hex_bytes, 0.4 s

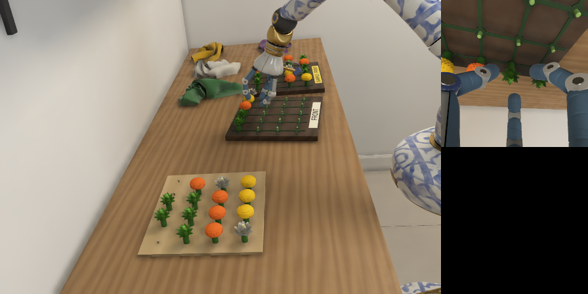R 54 560 1410, -38 93 1, -47 -18 -86, 42, tips 0 -29 146, 25 15 146, -25 14 147. Base. Camera 663, -5 45 89, 99 11 0

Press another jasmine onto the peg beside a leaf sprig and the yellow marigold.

932CBB86D8448C37B0B39800800800800800800800800800800800800
